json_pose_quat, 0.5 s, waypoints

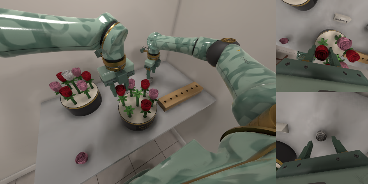R 586 -369 74, 1 -1 -100, 47 -88 1, 64. L 436 -108 197, 0 0 -100, 10 -100 -1, 42. Base. Camera 160 -38 507, 57 -31 -76, -48 -88 0
{"right": {"position": [0.586, -0.369, 0.074], "rotation": [0.006, 0.970, 0.245, 0.002], "gripper": 0.064}, "left": {"position": [0.436, -0.108, 0.197], "rotation": [0.003, -0.999, -0.049, 0.002], "gripper": 0.042}, "base": [0.000, 0.000, 0.000]}

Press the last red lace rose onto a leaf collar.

{"right": {"position": [0.588, -0.364, 0.039], "rotation": [0.003, 0.968, 0.250, 0.006]}, "left": {"position": [0.440, -0.111, 0.181], "gripper": 0.038}}
